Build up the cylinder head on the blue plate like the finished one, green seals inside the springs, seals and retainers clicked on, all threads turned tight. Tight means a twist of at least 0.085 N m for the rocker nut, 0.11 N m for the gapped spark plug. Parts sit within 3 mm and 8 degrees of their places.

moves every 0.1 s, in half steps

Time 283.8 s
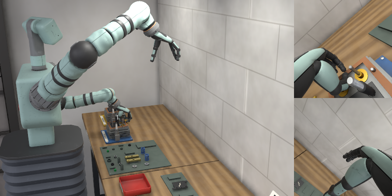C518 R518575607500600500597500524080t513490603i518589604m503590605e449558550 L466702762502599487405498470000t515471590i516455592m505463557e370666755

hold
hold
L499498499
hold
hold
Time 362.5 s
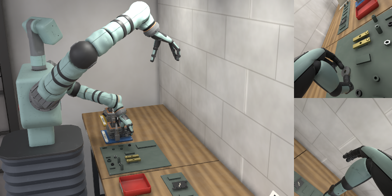C518 R518575607500600500597500524080t513490603i518589604m503590605e449558550 L471700715504600496428506569010t515477591i515446592m505463553e391647769

L480472601500526497500e466452534
L479472600500526497500
L479472600500526497500
L479474597500526497500
L480478593500526497500
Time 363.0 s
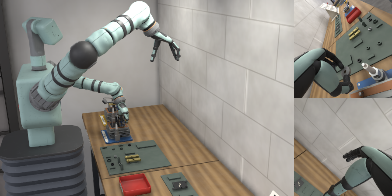C518 R518575607500600500597500524080t513490603i518589604m503590605e449558550 L465693743506600494447508585010t515477591i515446592m505463553e382636776

L484484576500520497500
L487492553499514499500
L492498527500508500500
L497500506
hold
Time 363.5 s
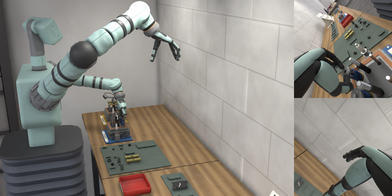C518 R518575607500600500597500524080t513490603i518589604m503590605e449558550 L463692756507600493458509590009t515477591i515446592m505463553e382635777

hold
hold
hold
hold
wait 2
L499496496
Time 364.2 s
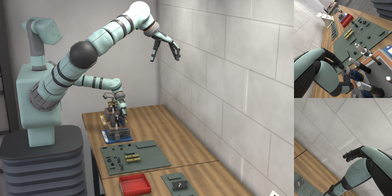C518 R518575607500600500597500524080t513490603i518589604m503590605e449558550 L463692755507600493458509590009t515477591i515446592m505463553e382635777

Lt500494498
hold
hold
L497498500497500500500
L497500500493502501500
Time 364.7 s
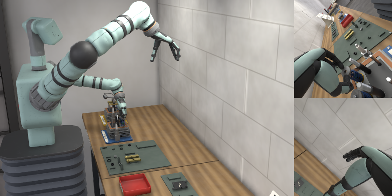C518 R518575607500600500597500524080t513490603i518589604m503590605e449558550 L463692755507599491458511590009t515477591i515447592m505463553e382635777

L497500500493502501500
L499502499494500503500
L499502499
L500502497
L499502496
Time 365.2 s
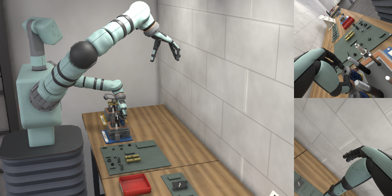C518 R518575607500600500597500524080t513490603i518589604m503590605e449558550 L463693755505599488458513590009t515477591i515447592m505463553e383636776

L497502497
hold
hold
hold
L499502499
L499508499
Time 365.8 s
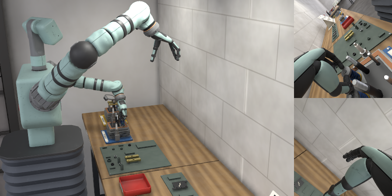C518 R518575607500600500597500524080t513490603i518589604m503590605e449558550 L463695755505599488458513590009t514477591i515447592m505463553e383637776

hold
hold
hold
L499500499499500499500t500495498i501505497
Lt500498499i500502499
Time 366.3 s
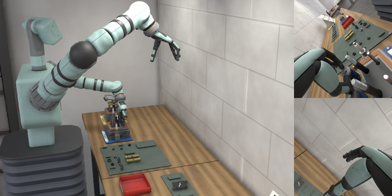C518 R518575607500600500597500524080t513490603i518589604m503590605e449558550 L463695755505599488458513590009t514477591i515447592m505463553e384637776

Lt500501500i500499500
Lt500502500
Lt500503500i500498500
Lt500503500i500497500
Lt499507500i499493500m500500501
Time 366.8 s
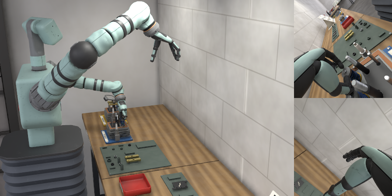C518 R518575607500600500597500524080t513490603i518589604m503590605e449558550 L463695755505599488458513590013t514479591i515444592m505463553e384638776

Lt499507500m500501505
Lt499507500m500501506
Lt499506500m500501506
L496500504m500500505
L497490506t499506501
